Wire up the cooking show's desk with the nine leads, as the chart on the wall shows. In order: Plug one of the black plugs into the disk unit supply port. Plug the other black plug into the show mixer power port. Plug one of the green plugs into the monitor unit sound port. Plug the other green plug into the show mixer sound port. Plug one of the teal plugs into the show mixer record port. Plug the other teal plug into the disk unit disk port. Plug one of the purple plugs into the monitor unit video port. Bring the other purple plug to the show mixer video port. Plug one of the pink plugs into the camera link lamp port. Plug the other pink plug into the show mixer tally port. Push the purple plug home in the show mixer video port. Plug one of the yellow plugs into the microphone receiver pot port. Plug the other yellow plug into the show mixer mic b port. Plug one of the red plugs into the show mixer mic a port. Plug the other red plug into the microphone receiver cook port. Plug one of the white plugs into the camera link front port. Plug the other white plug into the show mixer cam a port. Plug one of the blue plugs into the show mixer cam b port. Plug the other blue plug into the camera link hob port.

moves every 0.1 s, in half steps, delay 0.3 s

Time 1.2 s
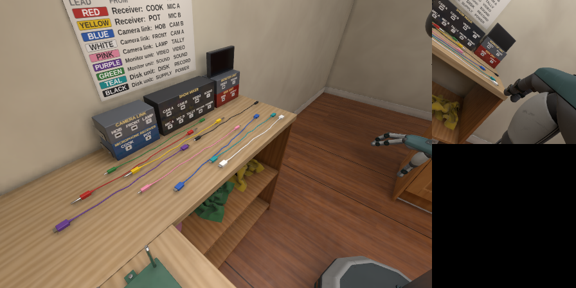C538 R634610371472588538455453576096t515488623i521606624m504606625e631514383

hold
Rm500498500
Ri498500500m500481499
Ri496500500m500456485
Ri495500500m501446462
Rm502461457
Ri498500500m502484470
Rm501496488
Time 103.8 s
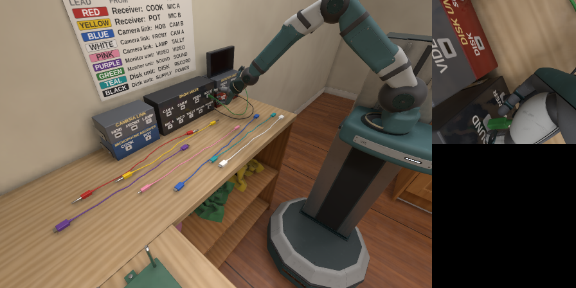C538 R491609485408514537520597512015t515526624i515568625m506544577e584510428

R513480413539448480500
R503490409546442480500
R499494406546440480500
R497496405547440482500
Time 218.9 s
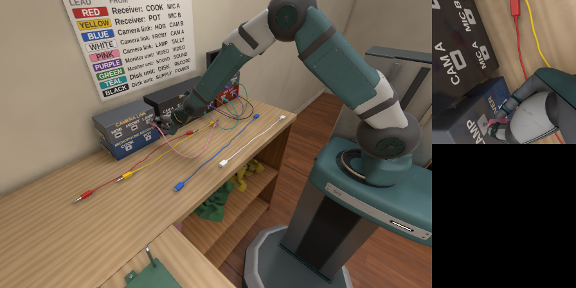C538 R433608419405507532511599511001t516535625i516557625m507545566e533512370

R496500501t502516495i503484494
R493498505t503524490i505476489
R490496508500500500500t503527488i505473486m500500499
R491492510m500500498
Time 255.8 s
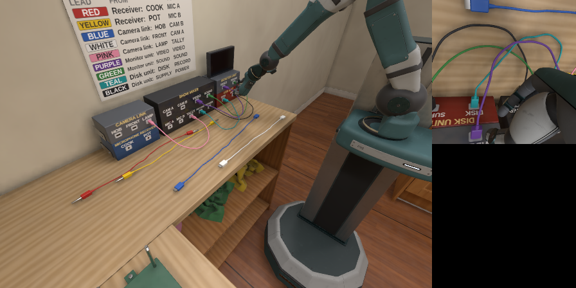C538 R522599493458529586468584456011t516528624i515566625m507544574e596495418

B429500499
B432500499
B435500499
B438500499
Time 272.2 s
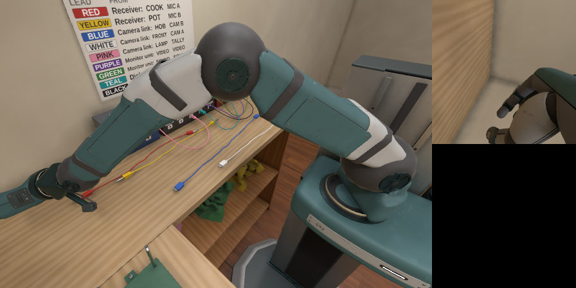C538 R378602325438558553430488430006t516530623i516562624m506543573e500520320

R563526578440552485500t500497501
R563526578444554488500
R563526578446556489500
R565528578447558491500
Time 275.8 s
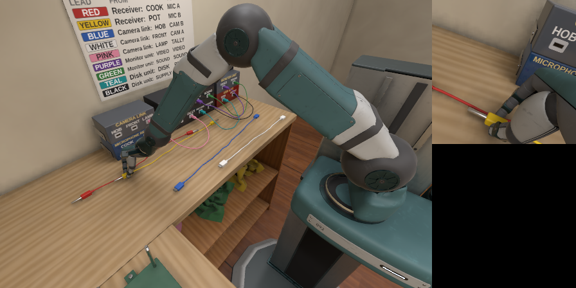C538 R416631374467591474437499577001t515536625i516561626m506543571e507518346

R506508500480524538500
R506506500485518534500
R504504500489512526500
R500502500493506516500
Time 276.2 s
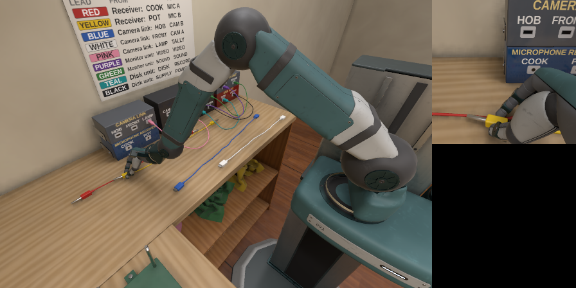C538 R416631374440574470455500590001t514536625i516561626m506543571e506520347

R500502500498502505500
hold
hold
Rt501509498i501491497m500500499
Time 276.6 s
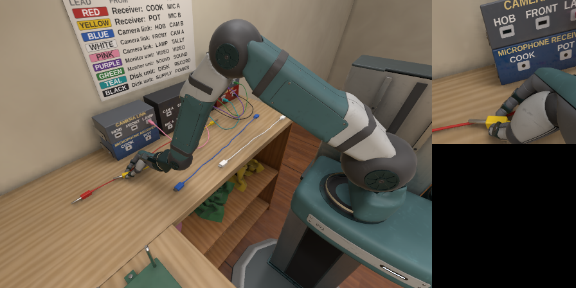C538 R416631374425559471464500593001t514536625i516561627m506543571e504524348

R499498498t502513496i502487495m500500497
R497478493t502515495i502485495
R493460481500496500500m500500497
R484462448500490500500m500500497
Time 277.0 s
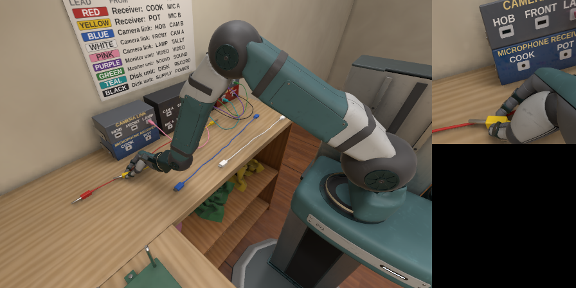C538 R416631373424559471464500593001t514536625i516561626m506543571e504524348

R472474419501484497500m500500497
R467484405501482497500
R468488401500482500500m500501498
R467490399500482500500
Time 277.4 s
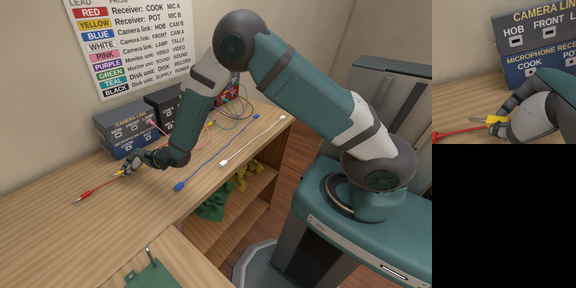C538 R415625368425559469461500592000t515537625i516561626m507544567e505519344

R466490404501482497500
R473490420501484497500m500501498
R483492440500488500500
R491496467
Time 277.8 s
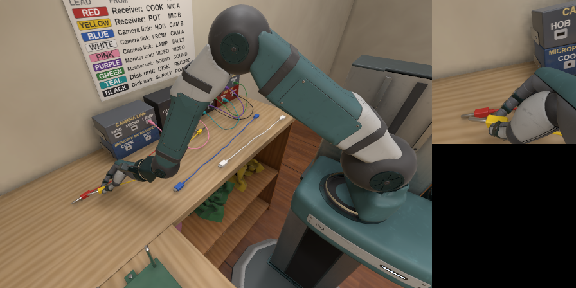C538 R408623348431560459449500586000t515537625i516560626m507544564e504518335

hold
R499500498
hold
hold
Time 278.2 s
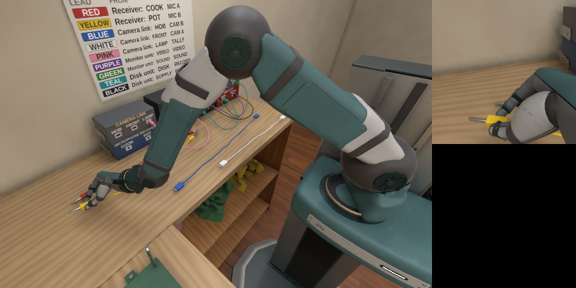C538 R404621335435561454442500582001t515537625i516560626m507545562e503518330

hold
R502474506497502499500
R504444511495504498500
R513418521490508497500
R519410531488512496500
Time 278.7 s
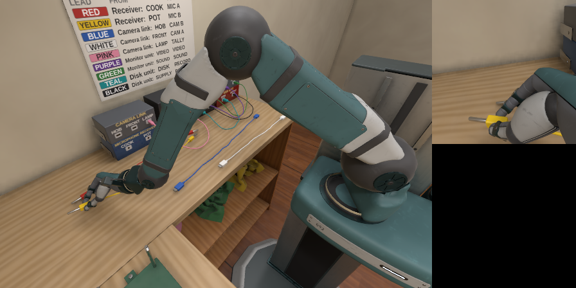C538 R404621334435561454442500582001t515537625i516560626m507545562e503518330

R525426548481520495500
R531452563474526493500
R534476570470530495500
R537492572470532495500
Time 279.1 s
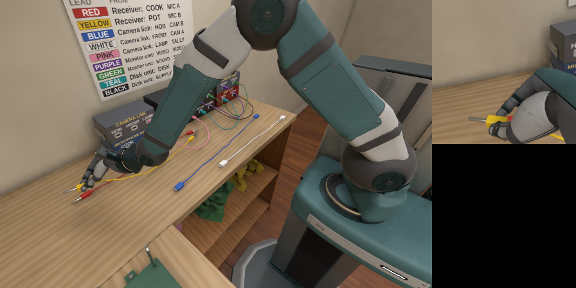C538 R407604340433558454449508585001t515537625i516560626m507545562e512507330

R537500572473532496500
R537502572473532496500
R537502572473534496500
R537500572473534496500
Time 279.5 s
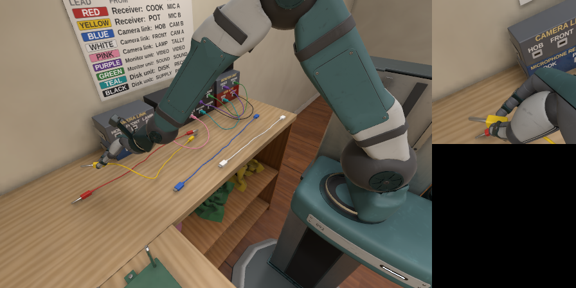C538 R414599355425551459470529591001t515537625i515560626m507545562e520501334

R536500570473534498500
R536500570473534498500
R538502569475534497500
R539502571476534499500
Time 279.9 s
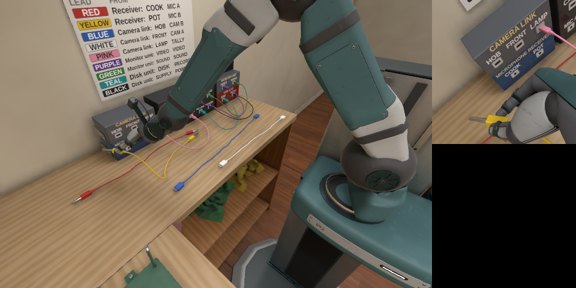C538 R421599370417546468493548587001t515537625i515560626m507545562e524499338

R536500570476536499500
R536500570476536499500
R536508570476536499500
R535524568477536501500
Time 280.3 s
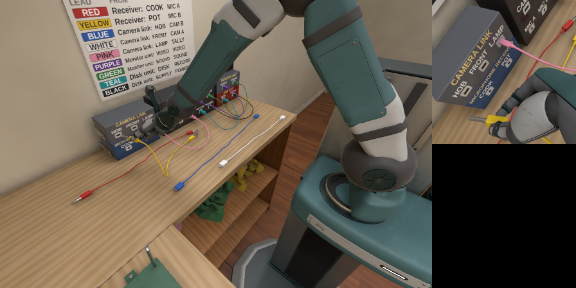C538 R429599385411542482515564575001t515537625i515561626m507545562e527498342

R530552559481532501500
R523578549483526500500
R515596539489520500500
R506596532494512500500
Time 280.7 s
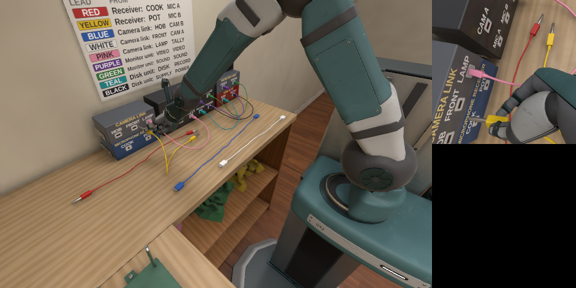C538 R436603399408540499533576556001t515537625i515561626m507545562e529498346

R491566532496508500500
R478532530
R485510521
hold
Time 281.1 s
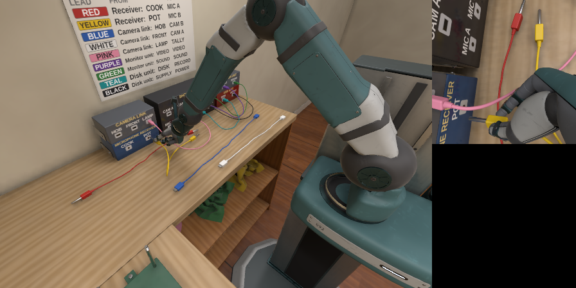C538 R438622407409540508539580545001t515537625i515561626m507545562e521508355

R501500502
hold
hold
R496498501494504496500
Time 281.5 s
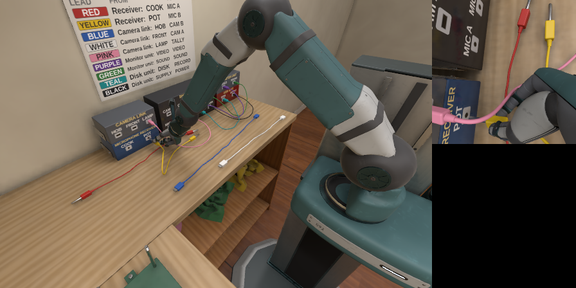C538 R435624411409541509540580545001t515537625i515560626m507545562e517513358

R493500505486508491500
R493502505488506492500
R494500502
R496500501
R495500504
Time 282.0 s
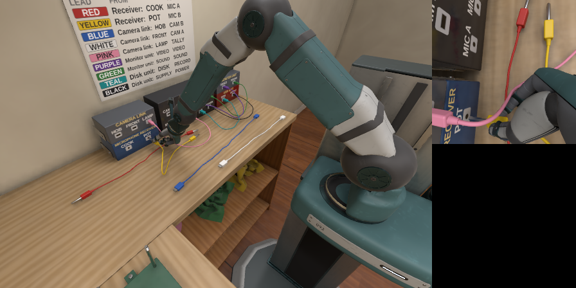C538 R434624411411544509544581539001t515537625i515560626m507545562e517514358

R495500504500502500500
R495500504499502503500
R496502501499508509500
R497504499496516517500
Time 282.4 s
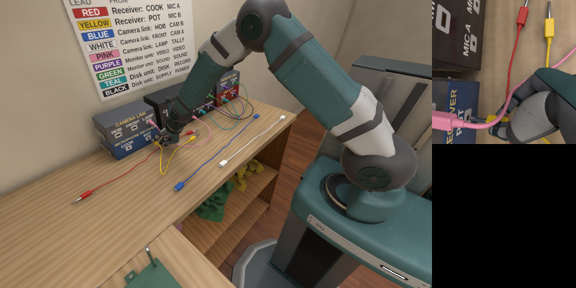C538 R433625412411545509545581538001t515537625i515561626m507545562e517514358

R499504498495522519500
R499502498494522522500
R499502498494522522500
R499504498493520520500
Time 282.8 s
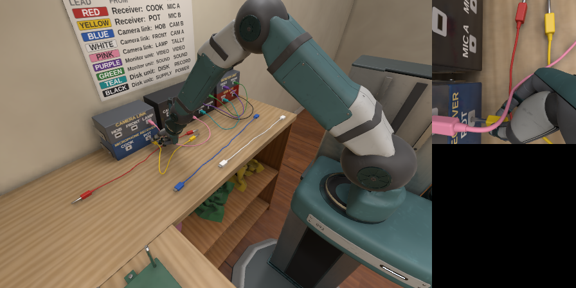C538 R432625413410540515543584533001t515537625i515561626m507545562e516515358

R500502500495512515500
hold
hold
R501500502500500500500
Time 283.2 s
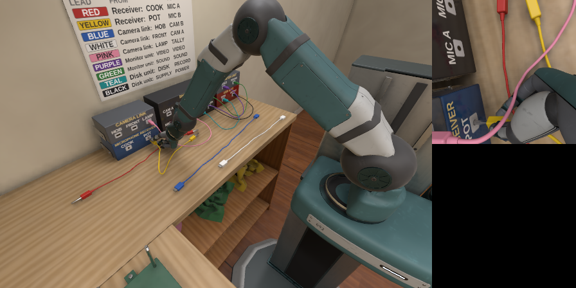C538 R432625413408527528533591523001t514537625i515561626m507545562e515516358

R497500503t503521492i504479492m500499501
R495498509t504528488i505472487
R493498509t504529488i505471487
R493496509t504528487
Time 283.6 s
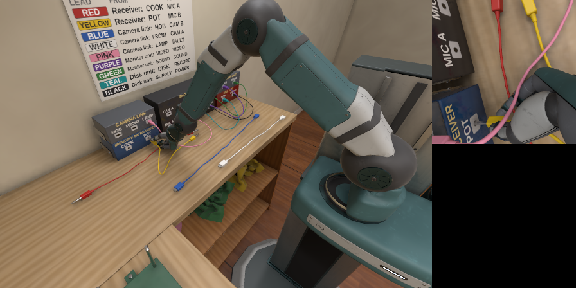C538 R432625413408525529531592522001t514537625i515561626m507545562e515516358

R492498512
R491500514500502500500
R488500513
R487500511
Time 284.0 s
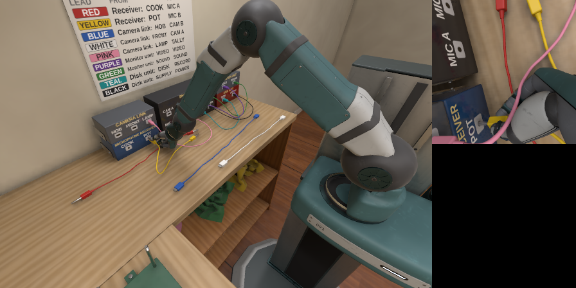C538 R431625414408525530532592521000t513538624i515560626m507544563e514517359

R483498511
R479496513
R477494513
R475492514
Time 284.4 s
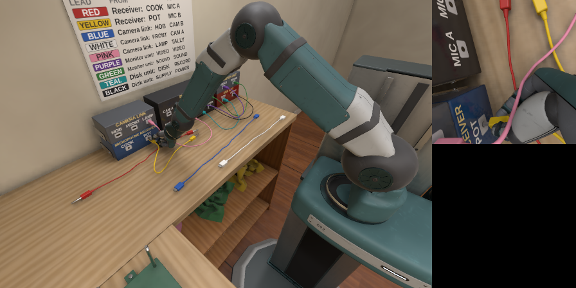C538 R430625416408525530532592521000t511539624i515560626m507544563e514518359

R476494516
R482492514
R487494511
R487496511
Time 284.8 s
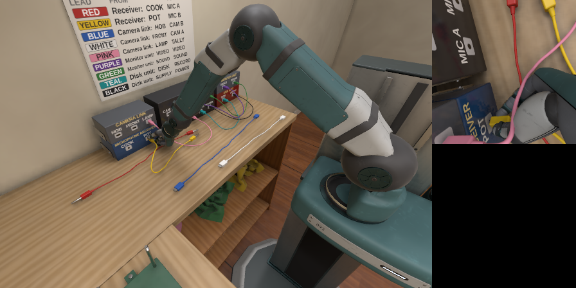C538 R427624417408526530533592520000t510539624i515561626m507544563e513519360

hold
R488500509
R493502505
R500504500
R499504498
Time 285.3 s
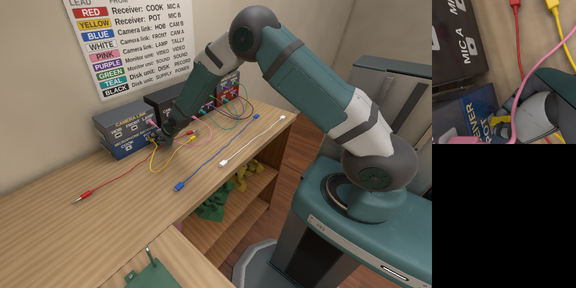C538 R427624418408526530533592521000t509540623i515561626m507544563e513519360

hold
hold
Rt507524490i505474488
Rt506511496i503486494m500501503
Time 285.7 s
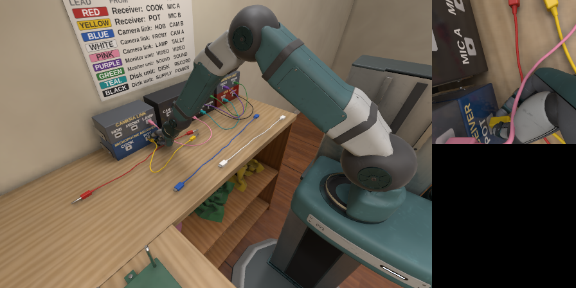C538 R427625418408525530532592521000t510539624i515560626m507544563e513519360

Rt505495500i500500499m500499509
Rt504490501i499506500m500500507
Rt505489501i499507500m500500503
R500500500t502491500i499506500m499500502
Rt502494500i500502500m499500502
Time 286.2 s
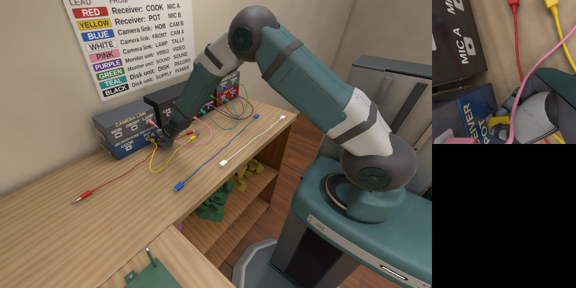C538 R427625418408525530532592521002t513535624i516561625m507544569e513519360

hold
R514494492t500497500i500501500m500500502
R542484481
R560460477502500499500
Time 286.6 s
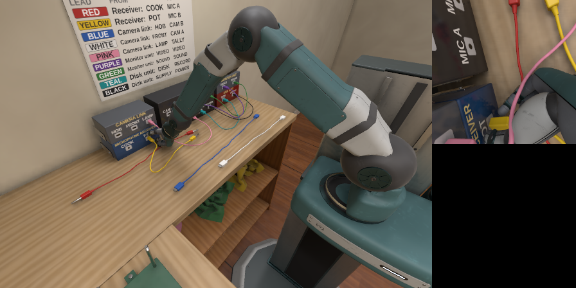C538 R427625418408525530532592521015t516525624i515567625m506544572e513520360

R562426478507494495500t499502500
R551402487513484489500t499503500i500499500
R533388502521474483500t500505499i501495499
R522406517531462475500t500511497i501488497m500500497
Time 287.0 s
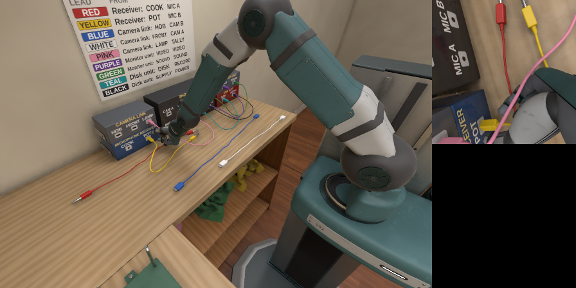C538 R436619414408525530532592523018t516523624i515568625m506544574e517513358

R520448524539452468500t499500500i500501500m500500501
R521480526542446464500t499497501i499504501
R520490524542444464500i499507501m500500502
R520494524542442464500
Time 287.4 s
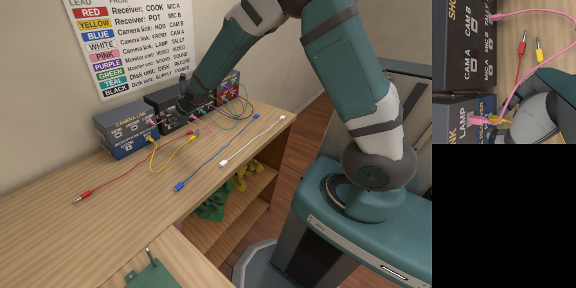C538 R444599414407535515537580547007t515531623i516562624m506544572e531499351

R518494525541442462500
R518496525539442463500
R518494523538442461500i500499500
R517496521538440461500
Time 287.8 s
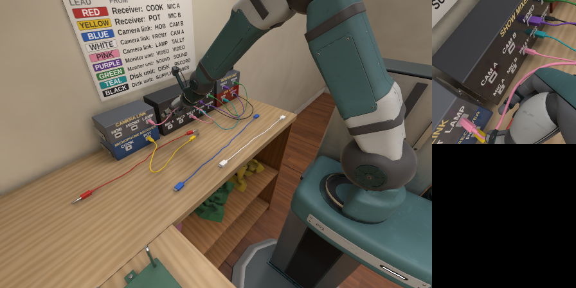C538 R448598419419558492528550582015t515526624i515569625m506544574e534498353

R516496519537440462500
R515496518537440462500i500499500
R515496518537440464500
R515496516535440463500
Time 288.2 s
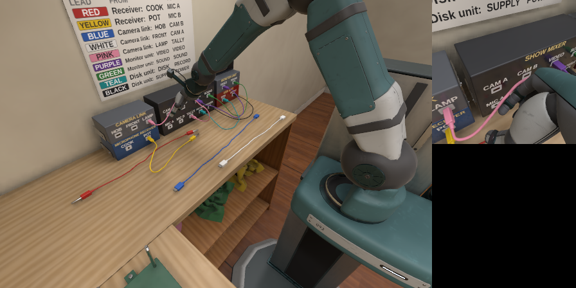C538 R453598423446582481497520598015t515526624i515568625m506544574e536498355

R515498516535438463500
R514508514535438463500
R514524514533438463500
R513556512528446467500
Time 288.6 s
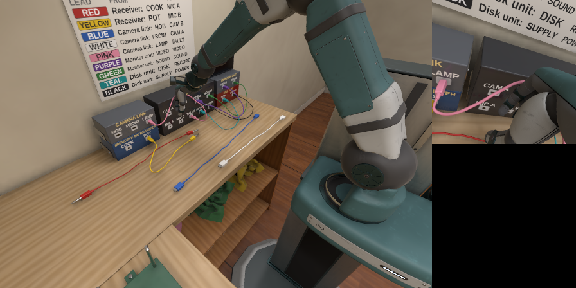C538 R457598427478597488456501590014t514526624i515568625m506544574e536498356

R510596509521460477500
R507606506514474486500
R505588502510484492500
R504554500505492496500
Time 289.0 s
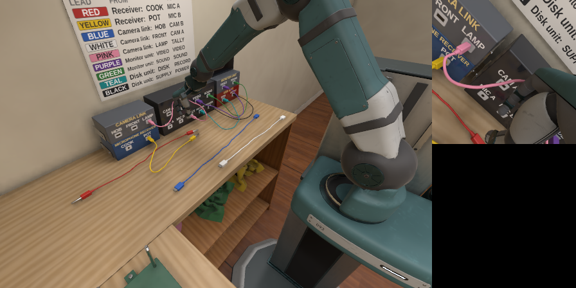C538 R461607431504600507423499564014t514526624i515568625m506544574e534501359

R502522499
R500504500
hold
hold
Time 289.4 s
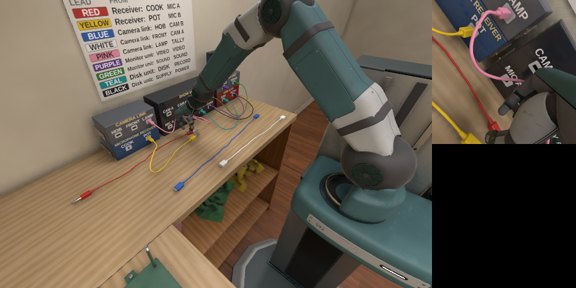C538 R463623431509599513417500556014t514526624i515568625m506544574e528509365

hold
hold
hold
R510504494
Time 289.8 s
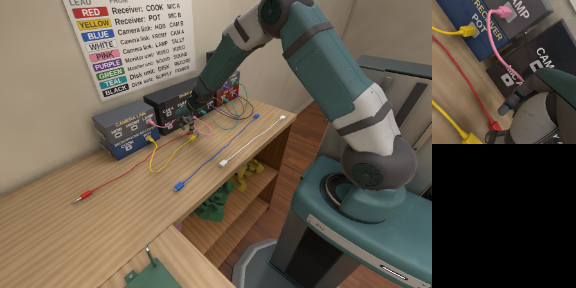C538 R463623431509599513417500556014t514526624i515568625m506544574e528510366

R521512487
R526522483
R524532484500502500500
R513532490
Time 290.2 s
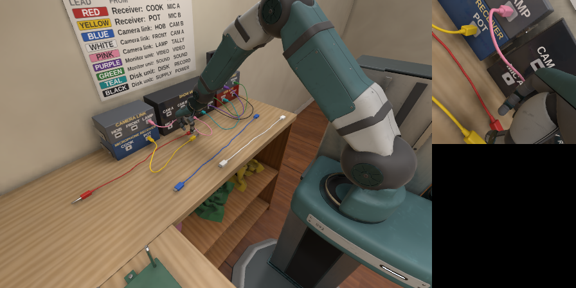C538 R464624431509599513417500556014t514526624i515568625m506544574e528509365

R505528496
hold
R500506500t501505500i500495500
hold
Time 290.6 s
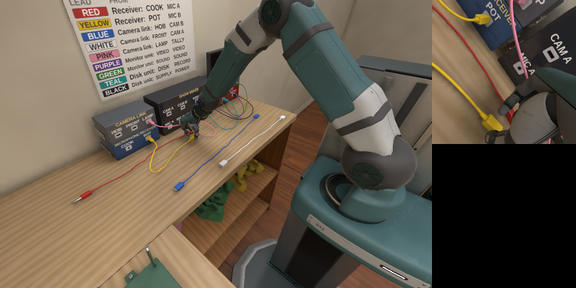C538 R468630428509599513417500557014t514526624i515568625m506544574e528510366

Rt500505500i500495500
Rt500504500i500495500
Rt500504500i501495500
Rt500504500i501494500
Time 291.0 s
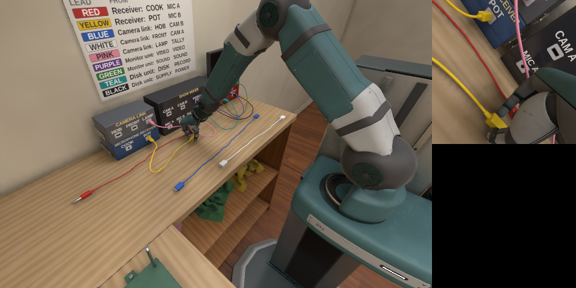C538 R468631428509599513417500556008t515530624i515564625m506544574e528511367

Rt500502500
Rt500503499i500495499m500500499
R500500500502498499500t500504499i500495498m500500498
R501500497507490495500m500500497
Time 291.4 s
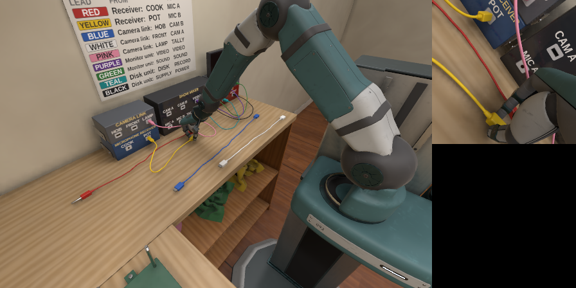C538 R468631428509599513417500556003t515533625i516560626m506544574e528511367

R501500497512480493500
R499502496522472489500
R500502494527464487500
R500502494530464488500
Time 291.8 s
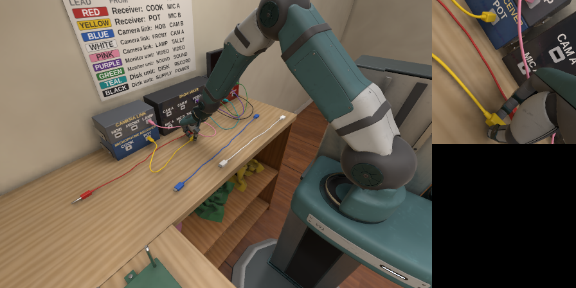C538 R468631428510598517415500552003t515533625i516558626m506544572e528511367

R502502493532464489500
R502504493535466491500
R502504493538468492500
R502506493541470495500
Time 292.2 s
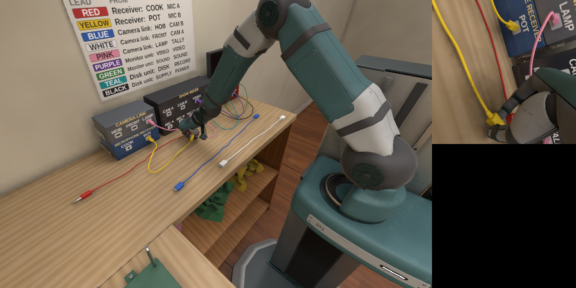C538 R468631428511591539404499529003t515533625i516558626m506544571e527510366

R503506492542474497500
R504504494533480498500
R501502497525486499500
hold
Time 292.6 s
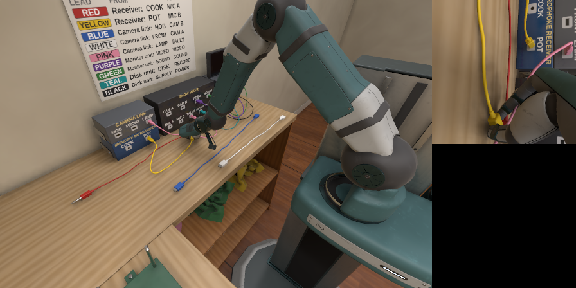C538 R468631427503575566400500505003t515533625i516558625m506544571e525511365

R500502500504498500500
hold
hold
Rt501506499i501494499m500500499
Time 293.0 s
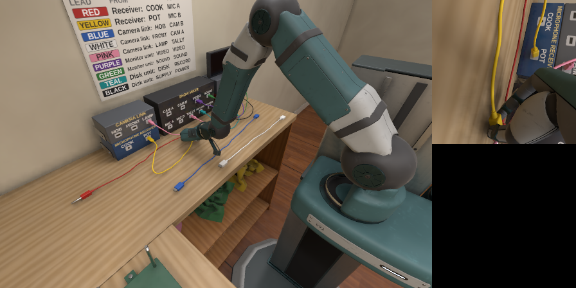C538 R468631427498565576400500497003t515533625i516558625m506544571e524513366

R500496500t501510497i502491497m500500498
R500474500t501514496i502487496m500500497
R501448502501498497500m500500497
R500434504505492485500m500500497
